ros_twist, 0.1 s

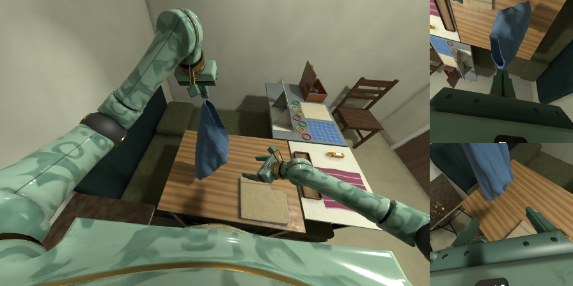R 409 -132 1189, 41 59 -69, 82 -58 0, 102. L 515 81 1479, 37 -15 -92, 10 99 -12, 2. Base. Camera 85 7 1768, 61 6 -79, 9 -100 0

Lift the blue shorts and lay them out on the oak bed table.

right_twist: {linear: {x: 0.000, y: 0.021, z: 0.003}, angular: {x: 0.09, y: -0.04, z: 0.19}}
right_gripper: {position: 0.098}
left_twist: {linear: {x: 0.001, y: -0.004, z: 0.013}, angular: {x: 0.17, y: -0.10, z: -0.50}}
left_gripper: {position: 0.001}
cmd_vel: {linear: {x: 0.000, y: 0.000}, angular: {z: 0.00}}
